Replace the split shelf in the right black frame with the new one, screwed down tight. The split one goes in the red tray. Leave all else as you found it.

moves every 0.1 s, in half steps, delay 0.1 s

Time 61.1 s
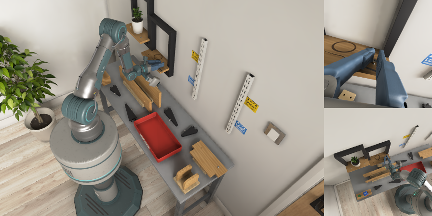C551 R511768565582517555556500417010e447666505

R499488496
R496478493
R492472492
R488472491
R476472482
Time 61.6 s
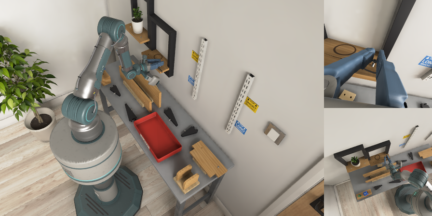C551 R510764565582517555556500417010e446663503

R467478465498502501500
R481488432492510506500
R506502399487518511500
R525510378486522515500
R535514373486526517500
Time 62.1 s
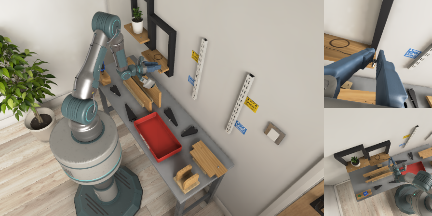C551 R507762548585526547549498413010e443654498

R540516370485528519500
R543518371485530519500
R549524372488532516500
R552530377490534514500
R559538383493536513500
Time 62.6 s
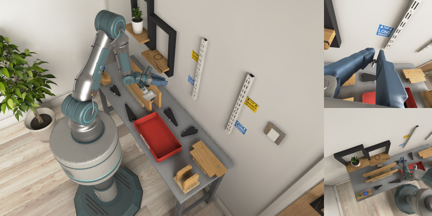C551 R518767515588543520526493404010e450647487

R564542388495536511500
R568548395496536509500
R573552400496534507500
R574556405497534505500
R576556407499534504500
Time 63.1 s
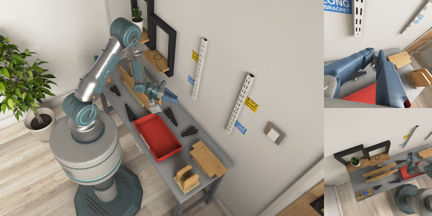C551 R535780487585551491495490401010e466653481

R573556409500532502500
R573554409500532500500
R573554409502532499500
R575554409505532497500
R575556411505530495500
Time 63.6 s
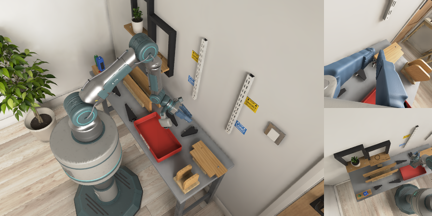C551 R555795463578552467467491406010e486667474

R573554411505528495500
R572554412505528495500
R570554414506526493500
R558554430504522493500
R541552448504516493500
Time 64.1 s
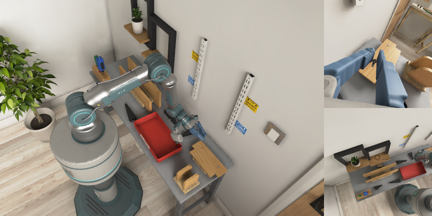C551 R575811440570551450443497418010e502686462

R521548472
R507540489500502498500
R500522498
R500506502
hold
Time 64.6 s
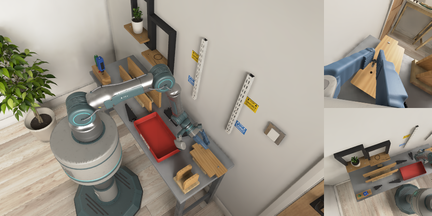C551 R580821435568550447439499421010e507699459

hold
hold
hold
R496496501
hold
R496496501
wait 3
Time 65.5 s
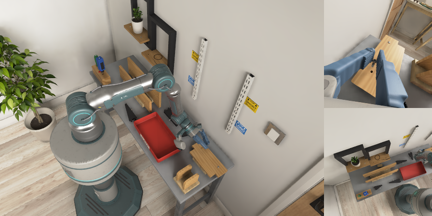C551 R579821435568550447439499421010e507699459

R489504503
R482510506
R485512505
R493508502
R498506500
R498506500
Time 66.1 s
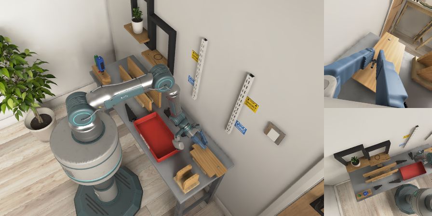C551 R577824436568550447439499421010e507701460

R496508499
R496506501
R495506503
R495504503
R496502501
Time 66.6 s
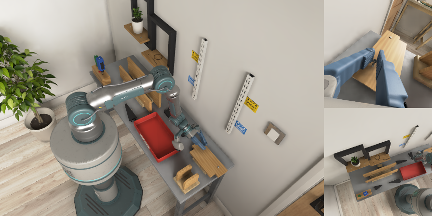C551 R577827436568550447439499421010e507703461

hold
hold
hold
R497496497500500500509
R495496497
hold
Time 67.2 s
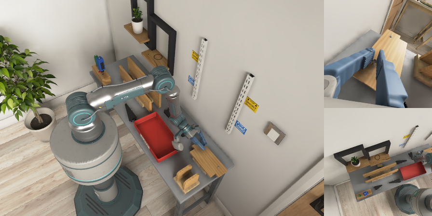C551 R576827436568550447439499421012e507704461

hold
R498498500
hold
hold
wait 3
R491474504
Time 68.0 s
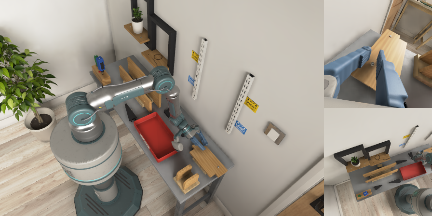C551 R576827436568550447439499421019e507704461

R480454514498496501503
R455446541488484507500
R430454568476470515506
R416458585469460519500
R413460588467458519500
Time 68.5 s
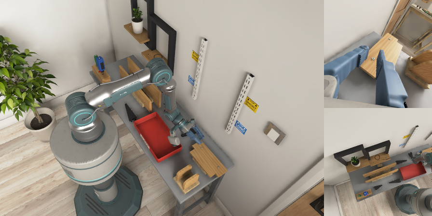C551 R568818444572550451449489415025e502693467

R411460588467456517500
R411460590468454515505
R409460589466452512500
R410460592467452510500
R410462592468452507500
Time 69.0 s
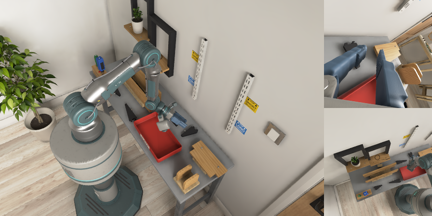C551 R545808468581549468491457410030e487682484

R410460592470450505505
R410460593471450501500
R412460594471450499500
R415460599470448495500
R420460602473448492504
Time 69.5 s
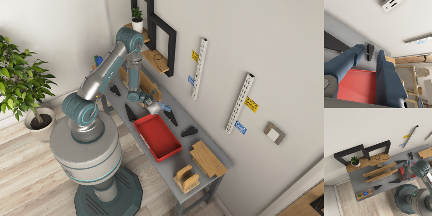C551 R521797492588547493530434431035e465673499

R425460605475450486500
R431460609476452482500
R438458615478454478500
R443458616479456476500
R451460618482460473500
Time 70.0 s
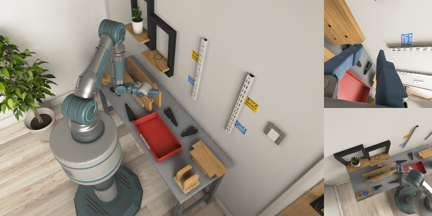C551 R500786524590535526542414471039e441669509

R457460619485464470500
R463460621486468466500
R465458621486472464500
R468460618490476463500
R469462610492480463500
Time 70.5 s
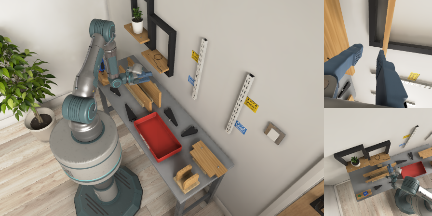C551 R491777554587517546523403494039e432672513

R478470585495486470500
R486478556498490481500
R494488523
R499494504501498496500
hold
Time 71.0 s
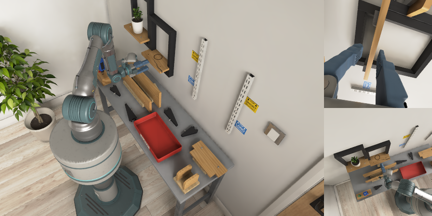C551 R485771574583501556501400500039e428678517

hold
hold
hold
R503498497
R503498495
R503498495
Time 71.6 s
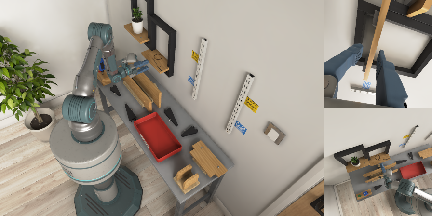C551 R485771574583500556500400500039e428679517

hold
hold
R520496511
R540496524
R556498532
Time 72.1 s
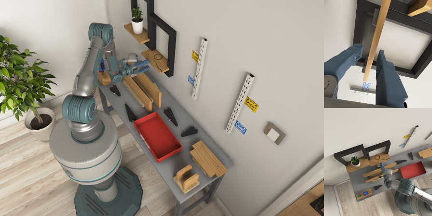C551 R488771575583500556500400500039e429679517

R556500534
R545504527
R529506517
R513504507
hold
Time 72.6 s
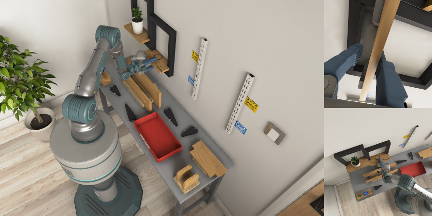C551 R500773583583500556500400500039e438683517

R501496496
R501496496500500500468
hold
hold
hold
hold
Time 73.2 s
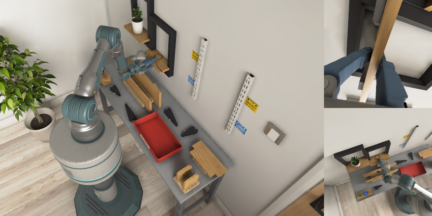C551 R500773583583500556500400500015e438683516

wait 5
R499494498
hold
hold
hold
R486490488
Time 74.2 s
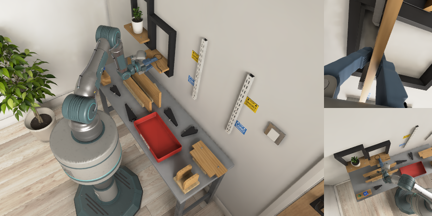C551 R500772583583500556500400500015e438683516

R469484476
R446484460502500500500
R428488450
R417494443
R420496438500504500500
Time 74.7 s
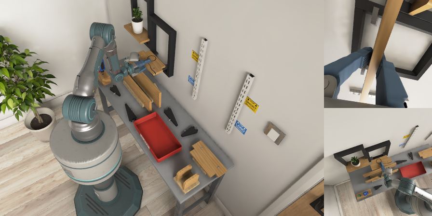C551 R487770574583500556501400500015e431678516

R446506423502518507500
R477516406505536514500
R501524400510550519500
R516526399513558522500
R521526404515560522500
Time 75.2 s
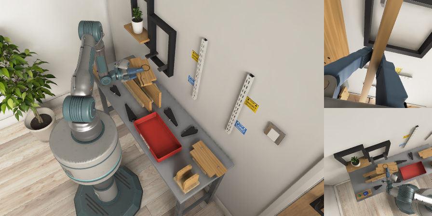C551 R478774552595507532510401493015e417676517

R520524408520560521500
R517524412522560520500
R517524413522560520500
R514524415522560520500
R514524417522560520500
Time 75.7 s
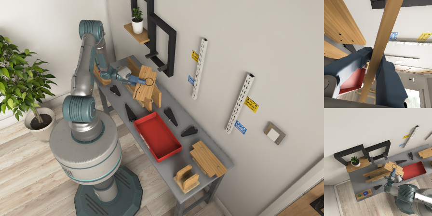C551 R482781529595524482517407467015e418674516

R513526419522560520500
R513526421521560517500
R510526422521560517500
R510528422520560519500
R510528422520558519500
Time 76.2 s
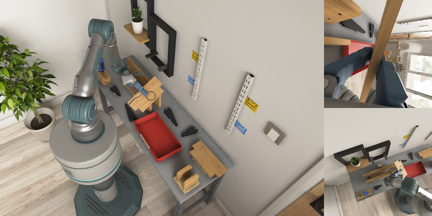C551 R485789509568545442507418443015e431671513

R510528422518558519500
R510528424518560519500
R510528424519560517500
R509528426519558515500
R508528426519558515500
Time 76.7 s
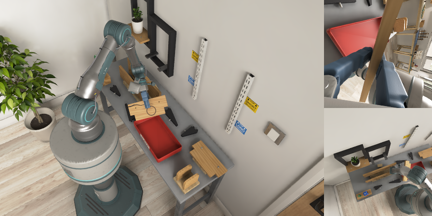C551 R487797489522565427485428432015e453669504

R509528430519560515500
R508526432520560513500
R508526434519560509500
R507524436517560506500
R509524438517562506500
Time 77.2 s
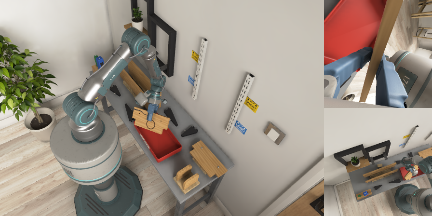C551 R489805471475577441454437437015e476668486

R510522443516558504500
R505512462510536500500
hold
hold
hold
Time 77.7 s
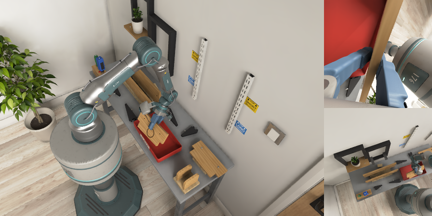C551 R491809462457581460436441450015e490669470

hold
hold
R498498500
hold
R498498501
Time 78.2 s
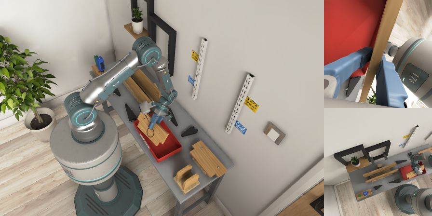C551 R491810462457581460437441450015e489669470

hold
hold
hold
R500504484504518501500
R503510470508532502500
R504506474506524501500
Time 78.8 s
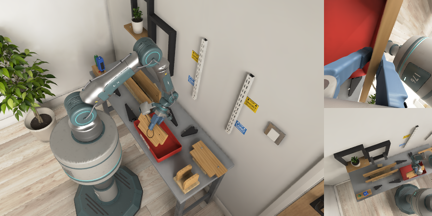C551 R491811460454581465433442454015e491669468

R500500490
hold
hold
hold
hold
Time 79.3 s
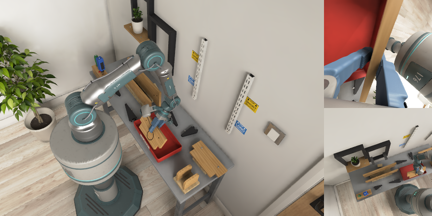C551 R492812458451582469430442458015e494670463

R500518500502502500500
R500540502
R500552502502500500500
R500550502
R498538500
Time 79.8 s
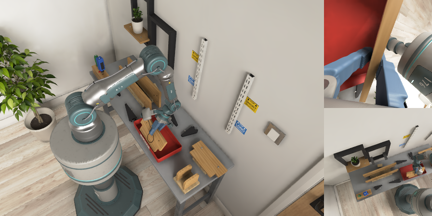C551 R492821458450582471430442458015e497677464

R498524500500500498528
R507512506
R514506512502500499539
R514512510503500497500
R507520504503500495528
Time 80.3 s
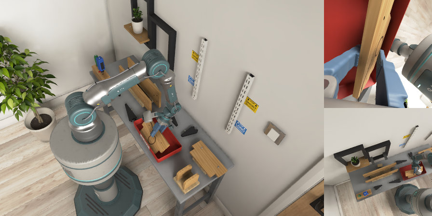C551 R494827460451582471430443457045e499683465

R505522503504500493500
R505520505507500489500
R507518506510500484500
R507514506513500479500
R509514506514500475500
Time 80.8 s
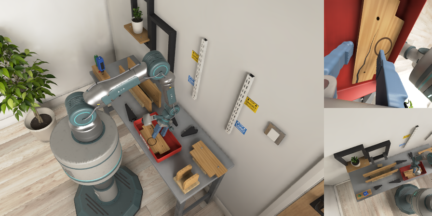C551 R497833461459588476425453454061e500685465

R510512509514500475500
R509512506513500479500
R505508505510500484500
R501504502507500489500
hold
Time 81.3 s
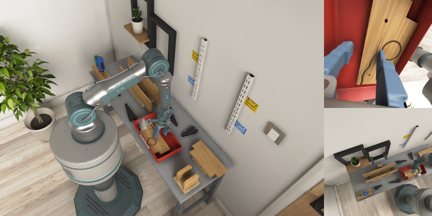C551 R499836462477596486418473450061e499681464

hold
R500478500500500502496
R500454500500500500493
R506434493
R520426486501500496506
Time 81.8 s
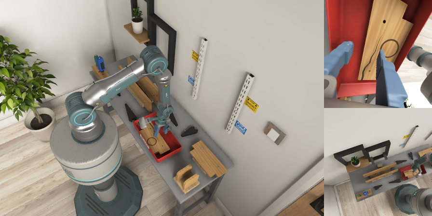C551 R499830463478597487417475450056e497676463

R555440470503500488500
R588458457504500482524
R607474450505498481500
R610480452503496480507
R611488459498496481500
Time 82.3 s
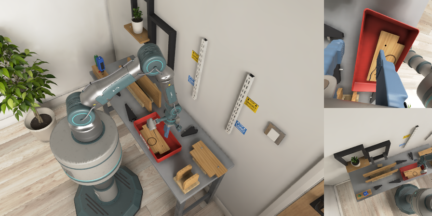C551 R522818452492599491415489448082e496665448

R616494464496496483500
R617502468494496484500
R616508472494496484500
R600518479493496486500
R578528484495496488500
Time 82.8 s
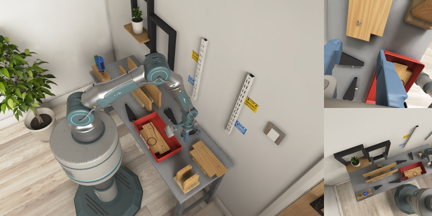C551 R550819444505599488416497445082e501671443

R543536492
R517536498499500496500
R502522500
R498506501
hold
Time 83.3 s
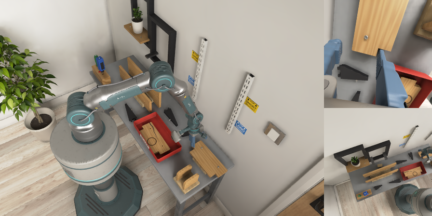C551 R559827442508599486417499445082e506681442

hold
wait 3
R496498501
hold
R498496501
hold
